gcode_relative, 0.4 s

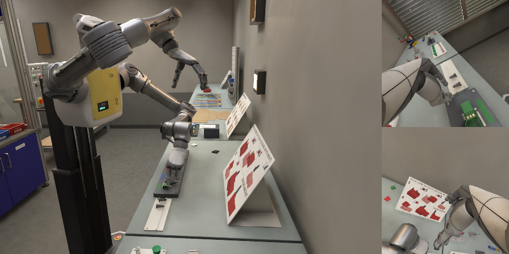R 542 -25 1334, 0 0 -100, 100 0 0, 104, tips 9 -10 133, 25 112 135, 7 113 135, -11 113 131. L 469 -100 932, -18 -8 -98, -24 97 -3, 10, tips 16 -32 134, 17 -69 136, 7 -47 80, -11 -44 71. Base. Camera 878 -980 1475, -31 90 -30, 95 32 -3

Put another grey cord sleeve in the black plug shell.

T1 G91 G1 X-0.4 Y-0.5 Z0.1
T2 G91 G1 X4.9 Y-23.1 Z-15.9 A0.0 B0.8 C-0.2 S10.2
